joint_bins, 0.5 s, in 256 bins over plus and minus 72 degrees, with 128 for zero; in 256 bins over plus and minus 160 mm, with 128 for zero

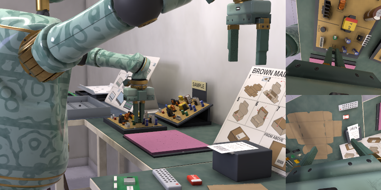R joints 139 58 -109 78 -126 138 147, 507 -425 322, 0 0 -100, 0 100 0, 110. L joints 91 59 -90 113 114 -102 1, 458 279 52, 0 0 -100, 100 9 0, 10. Torso joints 266. Base. Camera 27 -1262 374, 28 95 -14, 96 -28 0

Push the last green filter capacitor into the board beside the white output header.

128 128 128 128 128 128 128 255 126 130 128 130 125 130 128 0 128 128 128 128
